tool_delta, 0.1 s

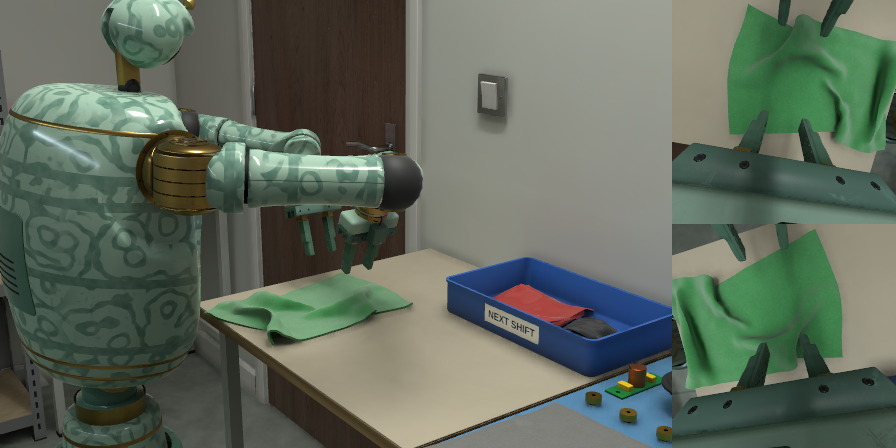R 31 594 1734, -21 94 26, 83 4 56, 43. L -44 594 1844, 17 94 -29, -83 -3 -56, 43. Base. Camera 1491, -1 28 96, 100 2 0

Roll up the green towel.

R491533513497500502500 L499464515503500502500 B500500500
